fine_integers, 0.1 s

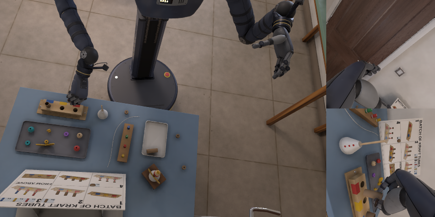R 361 -427 95, 12 -64 -76, 98 17 0, 6, tips 15 32 124, 16 62 125, 7 44 65, -10 42 58, -22 41 52. L 456 249 535, 48 -87 -12, -87 -49 5, 96, tips 15 12 123, 21 -106 124, 4 -106 125, -13 -107 122, -28 -104 102. Camera 849 -274 1194, -35 21 -92, 15 98 17
36141,-42720,9533,16288,19372,-5982,574,1528,3209,12427,1559,6158,12537,669,4407,6490,-980,4211,5770,-2158,4082,5223,45618,24863,53526,16943,-9492,14522,9600,1501,1195,12309,2112,-10563,12425,398,-10616,12531,-1257,-10691,12154,-2815,-10435,10223

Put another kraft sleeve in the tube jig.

36088,-42842,9194,16239,19327,-6059,0,1551,3582,12370,1632,5866,12446,669,4407,6687,-980,4161,5919,-2158,4082,5372,45612,24875,53525,16941,-9492,14527,9600,1500,1195,12310,2112,-10563,12425,398,-10616,12531,-1257,-10691,12154,-2816,-10435,10223
